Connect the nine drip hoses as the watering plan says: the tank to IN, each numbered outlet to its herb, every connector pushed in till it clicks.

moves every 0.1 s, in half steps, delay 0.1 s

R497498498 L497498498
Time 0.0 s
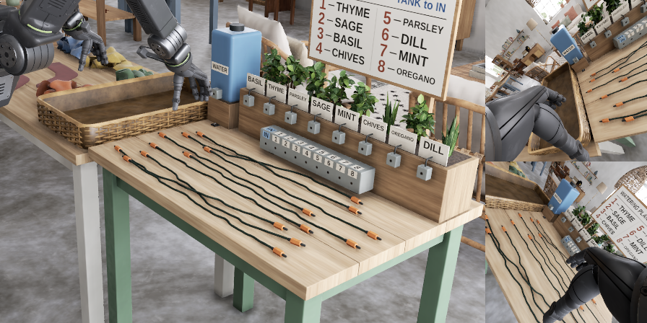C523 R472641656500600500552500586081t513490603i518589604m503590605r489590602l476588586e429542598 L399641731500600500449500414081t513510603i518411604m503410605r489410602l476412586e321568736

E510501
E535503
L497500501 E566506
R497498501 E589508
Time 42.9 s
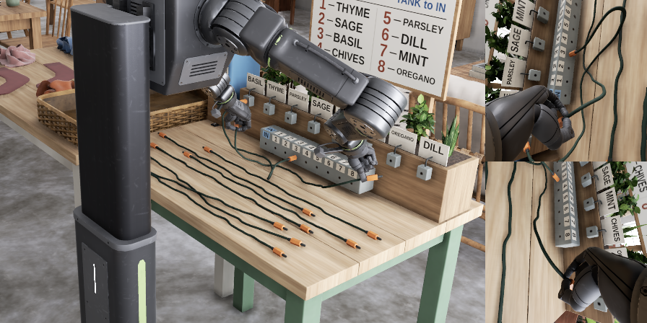C523 R585686645542589482517511598000t513533590i516547591m506538553r491536547l482535543e568610564 L504689733483589543402488485000t513468590i516453591m505463553r492464547l482465542e425614739

R525486477493462502500t503511494i502489494m500501499 L574508408499546507500e579522489
R525488477493462502500t503514492i503487492 L573508407498546506500e581520486
R525488477493462502500t503513492i502488492 L573508407498544506500t503488493i502511493e584516483
R525486477493462502500t503511494i502490494 L573508407496544507500t503486492i503513492
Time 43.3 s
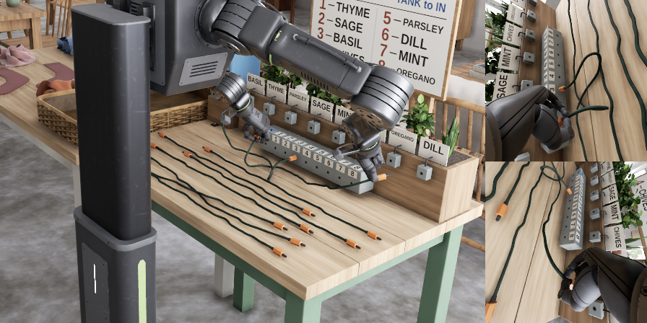C523 R590684641544589489493516598000t513533590i516547591m506538552r491536547l482535543e569603560 L518691717491588546402483514000t513468590i516453591m505463553r492464547l482465542e439618737

R525486477492462501500i502489493 L574506408498544509500t504484490i503515490
R525488477492462501500t503514492i503487492 L574508408499546507500t504482488i503517488
R527488478492462501500t504516490i504485490m500499501 L573508407498544506500t504480486i504518486
R527486478493462502500t503515491i503486491 L573508410498544506500t505479485i505520485
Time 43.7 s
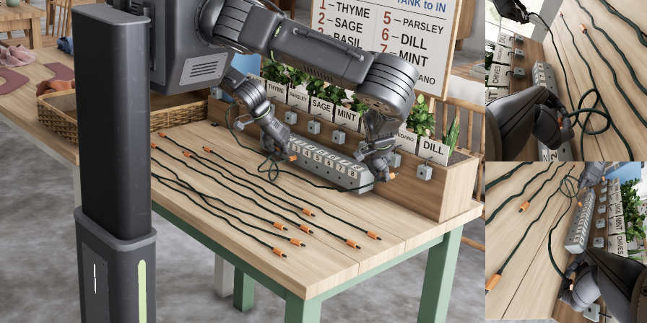C523 R595682637546589495470521593000t513533590i516547591m506538552r491536547l482535543e570596558 L532693700500588547411478540000t514467590i516454591m505463553r492464547l482465542e455620733

R530488484493462502500t503516490i503485490 L575510414498544506500e595490455
R535490493493462502500t503515491i503486491 L577518426498544506500
R546498511493464502500t503510494i502490494m500501499r500500499 L579534457498540506500
R553504527494470500500 L579548492498534506500
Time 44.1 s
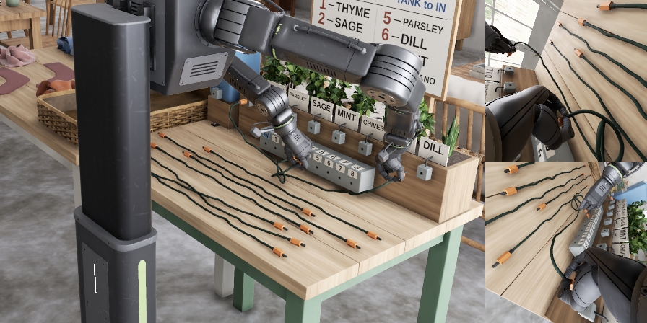C523 R603681635545589503447524581000t513533590i516547591m506538553r491536547l482535543e572593561 L549697684509589545429474565000t514467590i516454591m505463553r492464547l482465542e476619722

R548508533496478502500e518518558 L563546515497524503500
R535508530497486500500e515514550 L544536525497516500500
R518502519m500499501 L521520521
hold
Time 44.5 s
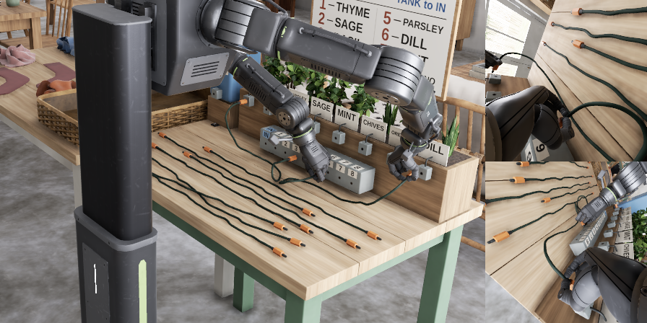C523 R611682640544590506438525574000t513532590i516547591m506538552r491536546l482535543e575595568 L559704687512590542437474574000t514467590i516454591m505463553r492464547l482465542e483619716

L497500503501500498500
R497498500 Lt504482488i504517488
Lt503487492i503513492m500499499r499499499
Lt502490494i502510494
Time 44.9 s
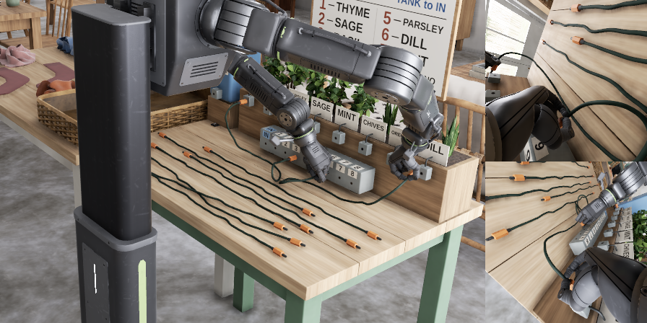C523 R611682640544590506438526574000t513532590i516547591m506537553r491536546l482535543e575595570 L559705688513589543438474574000t514467590i516454591m505462553r492464547l482465542e484619715

Lr500499500
hold
R494496500 L494498500
hold
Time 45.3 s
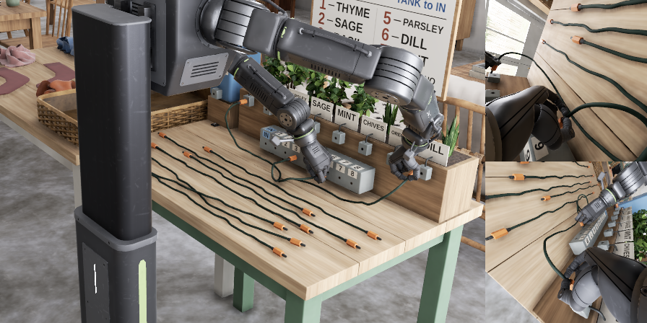C523 R611682641544590506438526574000t513532590i516547591m506537553r491536546l482535543e575596570 L559705688513589543438474574000t514468590i517454592m505462552r492463547l482465542e484619715

L494498500
R496498499
hold
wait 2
R500502500493504508500 L496500505500494500500
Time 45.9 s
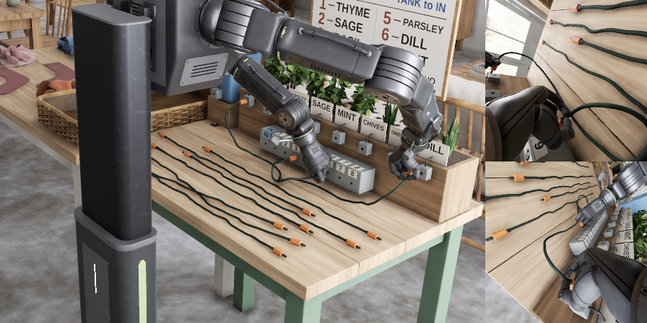C523 R611682640544590506438526574000t513532590i516547591m506537553r491536546l482535543e575595570 L559705688513589543438474574000t514468590i517454592m505462552r492463547l482465542e483619715

R502506501487508515500 L495500509500488500500
R503506503487510515500 L495502512500486500500
R503504503490508512500 L496500510498488499500
R502500501 L498500506
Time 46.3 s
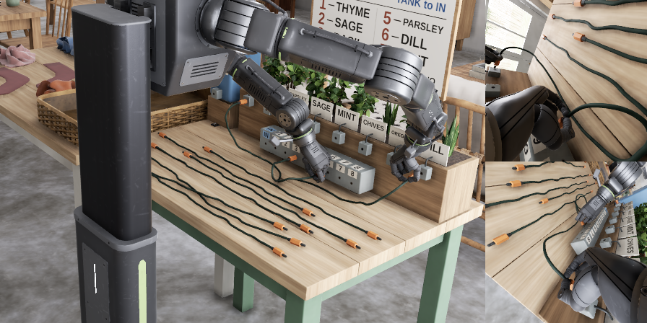C523 R611684640537593498440526575000t513532590i516547591m506537553r491536546l482535543e576596573 L558705689510590543433474570000t514468590i517454592m505462552r492463547l482465542e483620715

R503498503 L499498504
R503498505 L503498505
R505498507 L508498507
R506496508 L509498505
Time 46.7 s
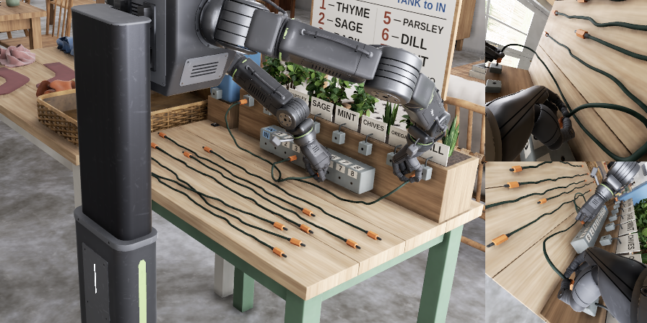C523 R612684641535594496440526576000t513532590i516547591m506537553r491536546l482535543e576597575 L559705690509590543432474568000t514468590i517454592m505462552r492463547l482465542e482620715

R505494510 L510498504
R502494507 L506498502
Rt502512494i502489494 L503498503t503487493i502512493m500501501
Rt503514492i503487492 Lt503485491i502514491
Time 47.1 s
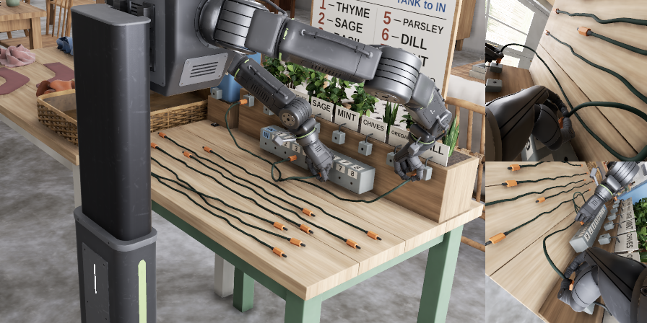C523 R613683642535594496440526576000t514532590i516547591m506537553r491536546l482535543e576597577 L561705691510590543432474568000t514468590i517454591m505462552r492463547l482465542e484620714

Rt503516490i503485490 Lt503483489i503516489
R500498503t504518488i504483488 Lt504481487i504517487
Rt505521486i505481486 Lt505478485i505520485
R502496504501498498500t505522485i505480485 L502500504505506497500
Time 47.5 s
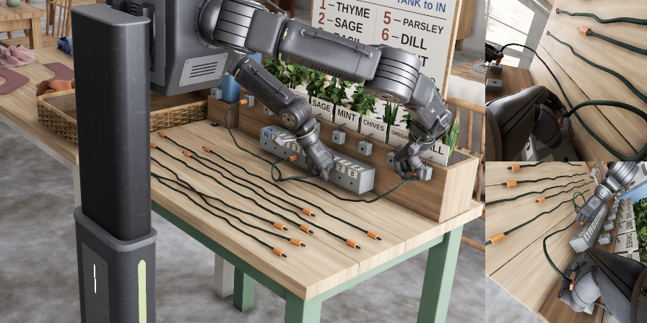C523 R613683642535594496440526576000t514532590i516546591m506537553r491536546l482535543e576597577 L561705691510590543432475568000t514468590i516454591m505463553r492463547l482465542e484620714

R502496507502494494500 L503500503508512494500
R503494508505492491500 L505500504508516491500
R505496510505494491500 L508500507508516491500
R508496512504496495500 L509500511507510492500
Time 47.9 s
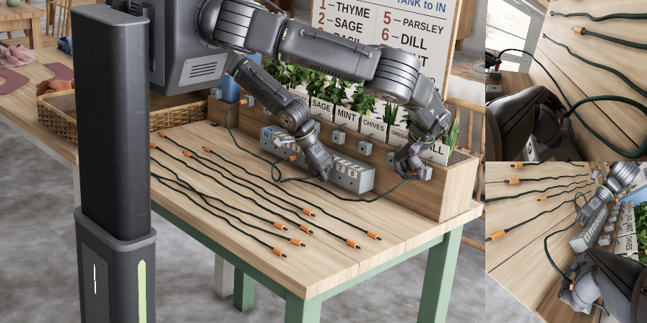C523 R614683642538592499438526574000t514533590i516546591m506537553r491536546l482535543e576597577 L561705691516587546436474572000t514468590i516454591m505463553r492463547l482465542e484620714

R509498514 L511500512
R512498516 L514500515
R516498519 L517500517
R518500519 L518500519
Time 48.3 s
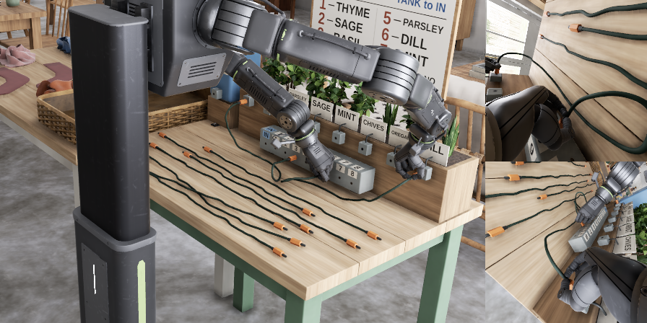C523 R614683643539592500438526574000t514533590i516546591m506537553r491536546l482535543e576598578 L562705691519586547437474573000t514468590i516454591m505463553r492463547l482465542e484620713

R518500519 L518500519
R515500516
hold
hold
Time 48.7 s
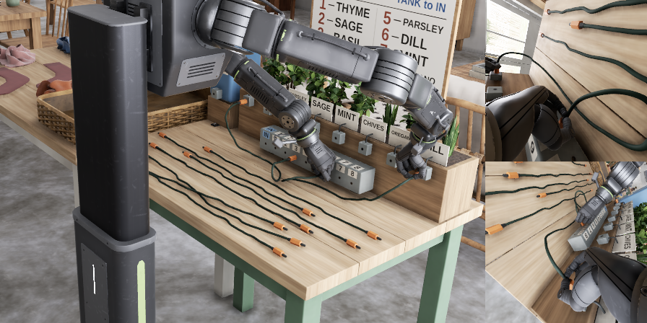C523 R615683644539592500438526574000t514533589i516546591m506537553r491536546l482535543e576599579 L563705692520586547437474573000t514468589i516454591m505463553r492463547l482465542e485620712

R508500512t504521486i504481486r500500501 L508500509i504519486
R503500508t503515491i503486491m500500502l500500501 L503500505t503484491i503513491m500500502r500501502l501501502
R502500507t501503498i500498498m500499506r500499503l501498504 L502500504t501497498i500502498m500501506l501501503
R502500504t501493501i499507501m500499507r500497506l501497505 L499500504t501506501i499493501m500501507r500503506l501502506
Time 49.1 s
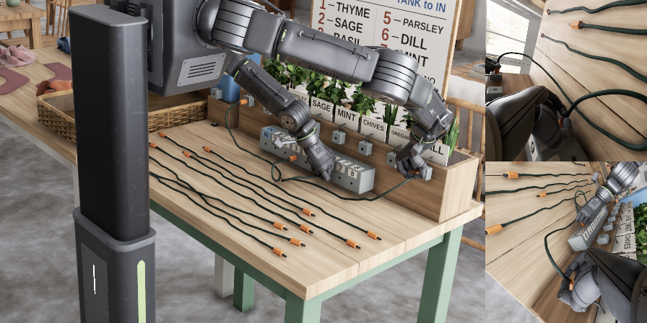C523 R615683644539592501438526574000t514532589i516546591m506537554r491536547l482535543e576599579 L563705692520586547437474573000t514468589i516454591m505463554r492464548l482465543e485620712

R500498503t500492501i499509501r500498507l501498505 L496498502t500508501i499491501r500502506l500501504
R494494498t499492501i499508501m499501503 L493496499t500508502i499491501r500501505
R484484491t499494501i499503500m499500503l500500502 L485486490t499504501i499496500m500500502l500500502
R476476482t500498500r500500501 L476476485t500501500i499500500m500500502r500500502
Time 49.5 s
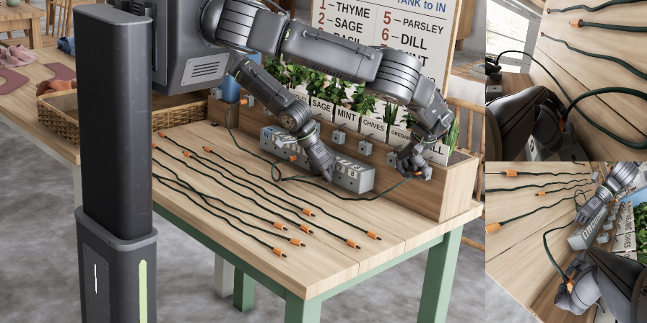C523 R616683645539592501438526574010t515524590i515555592m505537561r491534555l482533549e577598578 L563705693519586547437474573009t515476590i515445592m505464560r492466554l482467548e484620714

R461474472501506498500t500501500i500499500m500500501l500500501e496472459 L462460480498492499500t500499500i500501500e481488531
R448476460503512500500t500502500e489468440 L448448481500484497500i500501500
R432476447504520498500e482462423 L432434484498474496500
R421476439504524498500 L421426490500466494500
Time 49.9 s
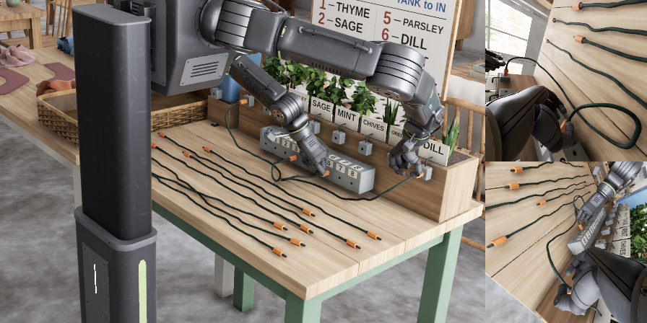C523 R609679639540592500442526577009t515524590i514555592m505536562r491534555l482533550e576593570 L556698689518586548433475570009t515476591i514445592m505464562r492466556l482467549e480618719

R421484442505530497500 L418436506498460493500
R431492451507536498500 L422456523498458493500
R452508469507538498500 L429480542498456493500
R471520485507540498500 L436496556500456494500
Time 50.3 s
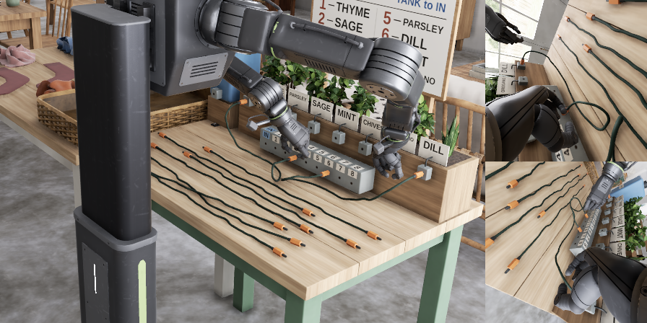C523 R596676628542591495459524588009t515524590i515555592m505537562r491534555l482533550e570588555 L542687690510586550417479552008t515475591i514445592m505464562r492466556l482467550e468619728

R484526497507540498500 L438504563500456494500
R490528499508540497500 L439506564500456494500e439508519
R490528499508540497500 L439506564499456492500e440506517
R490528499508540497500 L439506561499456492500e441504513
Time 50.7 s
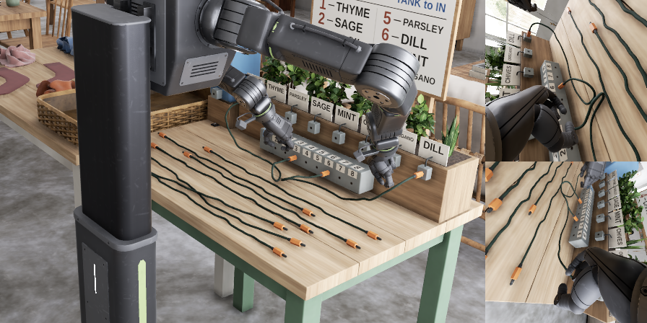C523 R594681627541590488482521596009t515524590i515555592m505537562r491534555l482533550e568591552 L531688702499586551405483527008t515475591i514445592m505464562r492466556l482467550e456622732

R490526499508540497500 L438506563499456492500e441504510
R493526499510540495500 L438504563500456494500
R493528499508540494500 L439506564500456494500
R492528501508540494500 L442504564498458493500
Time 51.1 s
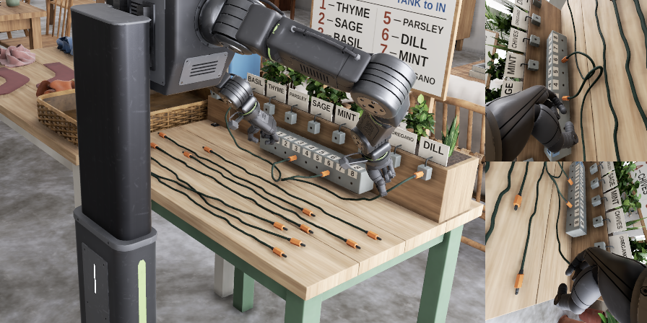C523 R592687627539590483507516599009t515524590i515555592m505537562r491534555l482533550e568596553 L520689713489587548401488500008t515475591i514445592m505464562r492466556l482467550e445622734

R492528501507540495500 L441506562499458492500
R490528499508538497500 L439504564501456493500
R491528498508538497500 L438504563501456493500e455492506
R491528498508540497500 L438504563498456493500e458486509
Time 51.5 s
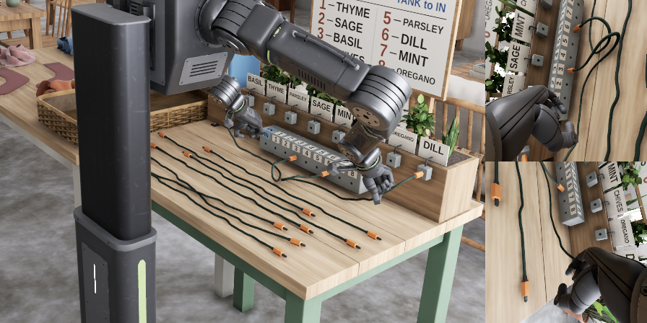C523 R591692627536590478531511594009t515524590i515555592m505537562r491534555l482533550e567602555 L509690724481588543404492473008t515475591i514445592m505464562r492466556l482467550e434622735

R494528498507540495500 L441506562498458493500
R494528498507540495500 L441506562498458493500
R491528498507540495500 L441512562500456494500
R491528498507538495500 L441522562501456493500
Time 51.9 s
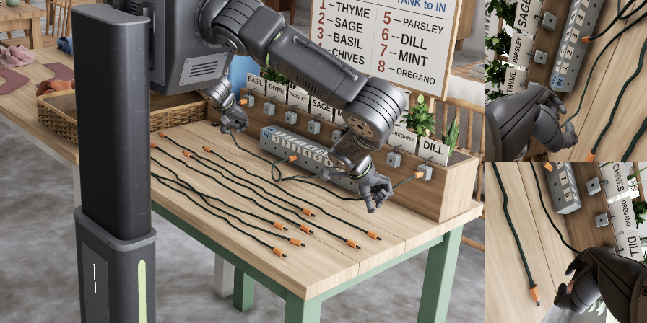C523 R590697626532591473554505584009t515524590i515555592m505537562r491534555l482533550e566609558 L498691736474590536414496448008t515475591i514445592m505464562r492466556l482467550e426620736

R490528496507536495500 L446540556501458493500
R490526496505534497500 L451554550500462494500
R493522496505528497500 L463556537500470494500
R491516498503520497500 L473550525500480497500
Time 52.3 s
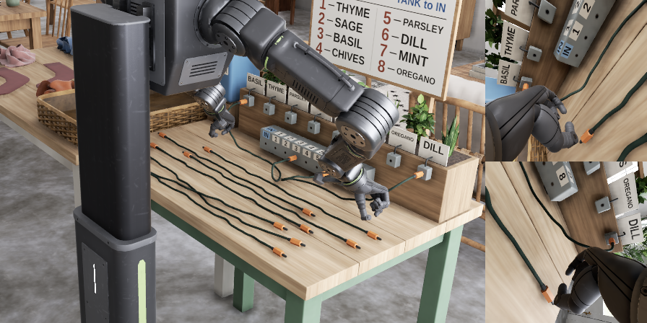C523 R588703625527591470572501569009t515524590i515555592m505537562r491534555l482533550e564615561 L488699746469591528430499428008t515475591i514445592m505464562r492466556l482467550e421621735

R494508498 L485530511500490497500
L493512505
hold
hold
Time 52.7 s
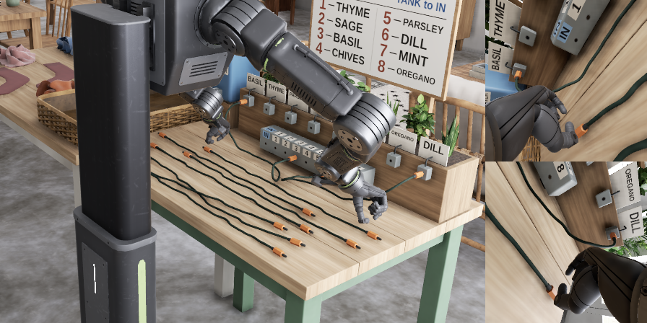C523 R588704625527591469576500565009t515524590i515555592m505537562r491534555l482533550e563618563 L486704748469592526435500424008t515475591i514445592m505464562r492466556l482467550e421623733

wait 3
R501500498 L501500498
Re506496505
L501498498e509498502
Le507496504
hold
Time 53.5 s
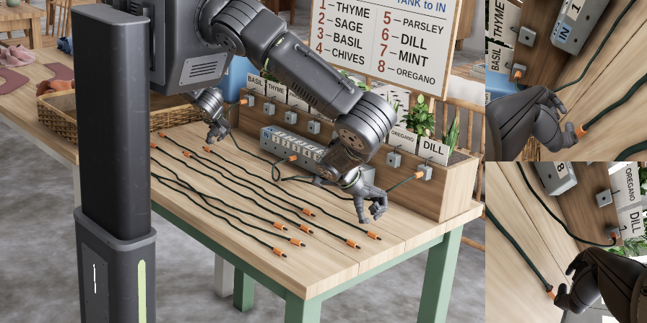C523 R588704625527591469576500565009t515524590i515555592m505537562r491534555l482533550e564617563 L486704748469592526435500424008t515475591i514445592m505464562r492466556l482467550e422623733

hold
R495502496t500501500i500498500 L495504493500506500500t500498500i500502500
R492508493500502500500t500501499i500497499 L492508488500512500500t500498499i501503499r500500499
R490512494t500506497i501493497m500500498r500501498l500500498 L489512485500516500500t500499500i500502500r499500500
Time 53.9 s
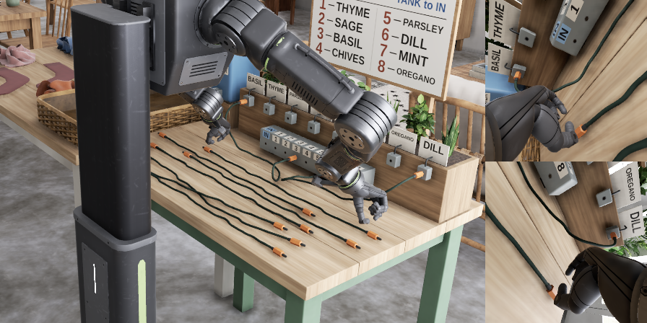C523 R588705625527591469576500565008t515525590i515554592m505537562r491534555l482533550e564617563 L486705748470591527434500425007t515475591i515446592m505464562r492466556l482467550e422623733

R490512494t500499500i500499500m500500501r500500501l501500500 L489512485500516500500t500498499i500504499r500500499
R490512494t500504499i500496499m500500499r500500499l500500499 L489514488500516500500t500493497i501507497m500500498r500500498l500500498
R492514493t500499502i500502502m500500501r500500501l500500501 L491514489500514500500t500501500i500501500m500500501r501500500l500500501
R494516495i500502501 L494516492500510500500t500502501i500497501r500500501
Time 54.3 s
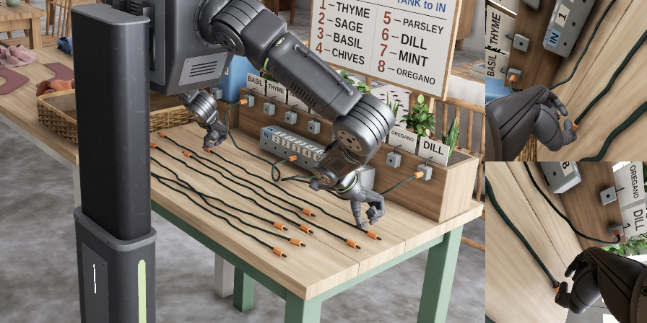C523 R586707624526591469577500564003t515528589i515550591m505536561r491534555l482533549e563619564 L485707745472591530426500432000t515470589i516452590m505464561r492466554l482467549e420623733

R495518496502502501500 L495518493500508500500i499496502l500500501
R497518497t500499500 L498518496
R498518499 L497518497
R497514500 L498514499
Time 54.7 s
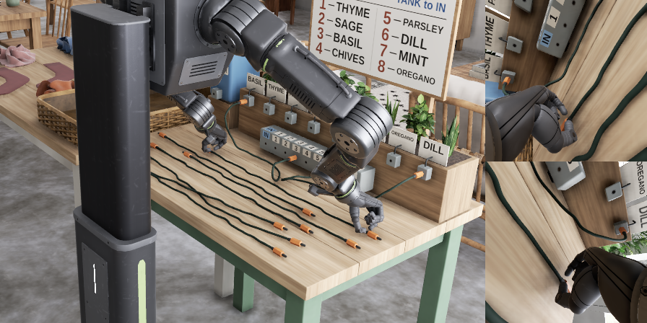C523 R586711623525592469577500563005t515527591i515552592m505536562r491534555l482533550e562620564 L484711745474591531423500436005t515473590i515448592m505464563r492466555l482467550e419623732

R498510499 L498510499
R498506499 L498506499
hold
hold
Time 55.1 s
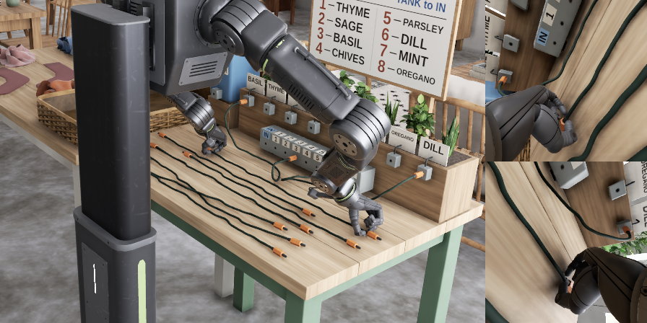C523 R586712623526592469577500563005t515526590i515552591m505536562r491534555l482533550e562622565 L484712745474591531423500436005t515473590i515448591m505464563r492466555l482467550e420625732

Rt500503500i500498500 Lt500497500i500502500
Rt500505500i500496500 Lt500495500i501504500
hold
Ri500496501 Li500504501
